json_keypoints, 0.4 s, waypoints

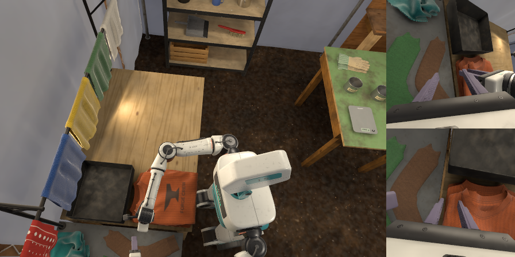R 529 12 863, 16 -9 -98, -25 -97 5, 44. L 576 141 934, 9 -60 -80, -20 -79 58, 75. Base. Camera 380 230 2304, -13 -44 -89, -98 18 6
{"right": {"points": [509.7, 22.5, 980.7, 536.5, 43.1, 861.2, 520.6, -19.2, 864.2]}, "left": {"points": [565.1, 212.5, 1029.2, 566.5, 102.9, 961.1, 585.5, 178.2, 906.4]}, "base": [0.0, 0.0, 0.000]}

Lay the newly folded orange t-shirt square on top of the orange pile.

{"right": {"points": [509.0, 17.2, 980.8, 533.1, 28.8, 861.5, 521.4, -16.7, 864.0]}, "left": {"points": [564.5, 211.6, 1029.1, 565.8, 101.8, 961.2, 585.0, 177.5, 906.2]}, "base": [0.0, 0.0, 0.001]}
